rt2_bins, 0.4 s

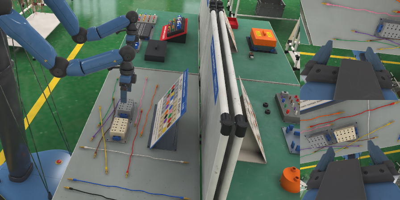R 604 -90 275, 0 0 -100, 0 -100 0, 94. L 523 400 262, 0 0 -100, 0 -100 0, 94. Base. Camera 896 -1442 1189, -10 82 -56, 98 17 6

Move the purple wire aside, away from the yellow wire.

0 128 128 128 128 128 128 0 128 128 128 128 128 128 0 137 139 140
